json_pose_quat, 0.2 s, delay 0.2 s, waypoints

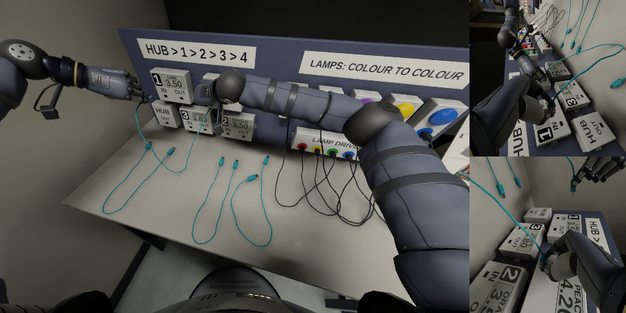R 652 87 1022, 73 -14 -67, 25 97 6, 2, tips 18 36 123, 16 60 125, 6 45 63, -10 43 56, -22 41 51. L 597 302 1072, 72 -19 -67, 26 97 0, 4, tips 15 -34 124, 16 -60 125, 6 -45 63, -10 -43 56, -22 -42 51. Base. Head 0 48. Camera 124 2 1322, 67 0 -74, 0 -100 0
{"right": {"position": [0.652, 0.087, 1.022], "rotation": [0.405, 0.127, 0.905, -0.022], "gripper": 0.002, "thumb": [0.018, 0.036, 0.123], "index": [0.016, 0.060, 0.125], "middle": [0.006, 0.045, 0.063], "ring": [-0.010, 0.043, 0.056], "little": [-0.022, 0.041, 0.051]}, "left": {"position": [0.597, 0.302, 1.072], "rotation": [0.405, 0.120, 0.905, -0.054], "gripper": 0.004, "thumb": [0.015, -0.034, 0.124], "index": [0.016, -0.060, 0.125], "middle": [0.006, -0.045, 0.063], "ring": [-0.010, -0.043, 0.056], "little": [-0.022, -0.042, 0.051]}, "base": [0.000, 0.000, 0.000], "head": [0.001, 0.838]}

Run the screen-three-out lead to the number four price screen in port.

{"right": {"position": [0.672, 0.073, 1.019], "rotation": [0.407, 0.135, 0.903, -0.027], "gripper": 0.000, "thumb": [0.020, 0.068, 0.107], "index": [0.023, 0.026, 0.107], "ring": [-0.010, 0.042, 0.056], "little": [-0.021, 0.040, 0.052]}, "left": {"position": [0.596, 0.302, 1.072], "rotation": [0.403, 0.120, 0.906, -0.053], "gripper": 0.000, "thumb": [0.016, -0.049, 0.119], "index": [0.018, -0.042, 0.119], "ring": [-0.011, -0.043, 0.056]}, "base": [0.000, 0.000, -0.001]}
